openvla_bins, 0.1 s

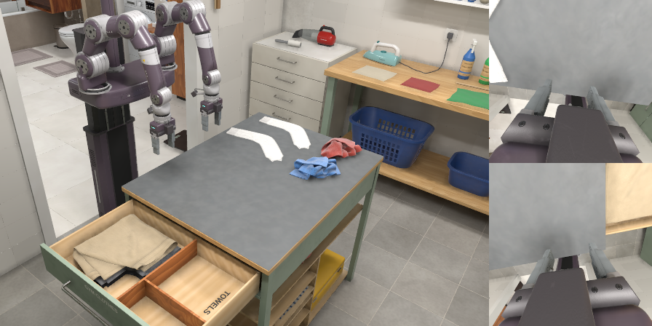R -327 -63 1772, -5 85 52, -62 38 -68, 70. L -148 -170 1960, -4 85 52, -62 38 -68, 70. Base. Camera 1911, 4 -85 -52

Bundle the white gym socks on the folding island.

128 128 128 128 128 128 189 128 128 128 128 128 128 191 128 130 128
